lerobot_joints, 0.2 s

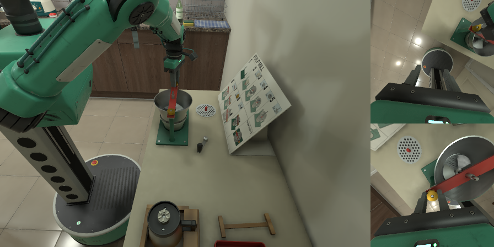R joints 129 1 -124 97 -50 59 102, 511 70 179, 1 0 -100, -49 -87 -1, 27. L joints 149 51 -116 133 -49 84 78, 350 203 312, -1 -1 -100, 11 -99 1, 60. Torso joints 584. Base. Camera 450 -674 624, 11 72 -68, 99 -13 2
{"right_j1.pos": 128.6, "right_j2.pos": 0.7, "right_j3.pos": -124.1, "right_j4.pos": 97.0, "right_j5.pos": -49.8, "right_j6.pos": 59.3, "right_j7.pos": 102.0, "right_grip.pos": 24, "left_j1.pos": 149.0, "left_j2.pos": 50.8, "left_j3.pos": -116.3, "left_j4.pos": 133.5, "left_j5.pos": -49.2, "left_j6.pos": 83.6, "left_j7.pos": 78.1, "left_grip.pos": 55, "t1.pos": 584.1, "forward.pos": 0.0, "left.pos": 0.0, "turn_left.pos": 0.0}

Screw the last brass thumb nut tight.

{"right_j1.pos": 132.9, "right_j2.pos": -2.1, "right_j3.pos": -128.7, "right_j4.pos": 97.1, "right_j5.pos": -42.1, "right_j6.pos": 56.0, "right_j7.pos": 124.7, "right_grip.pos": 0, "left_j1.pos": 149.1, "left_j2.pos": 50.8, "left_j3.pos": -116.3, "left_j4.pos": 133.5, "left_j5.pos": -49.1, "left_j6.pos": 83.6, "left_j7.pos": 78.1, "left_grip.pos": 55, "t1.pos": 583.8, "forward.pos": -0.1, "left.pos": 0.0, "turn_left.pos": 0.0}
